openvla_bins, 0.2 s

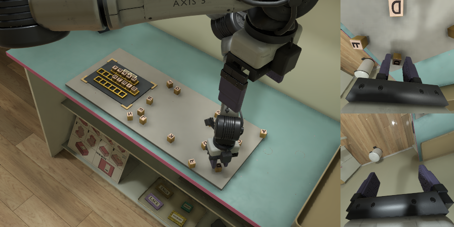R 128 -45 587, -6 67 74, 74 -46 48, 94. L 163 160 1262, -6 67 74, 98 -11 18, 31. Base. Camera 1082, 6 -67 -74

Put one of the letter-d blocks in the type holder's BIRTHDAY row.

128 128 128 128 128 128 255 128 134 134 128 127 128 84 128 128 128
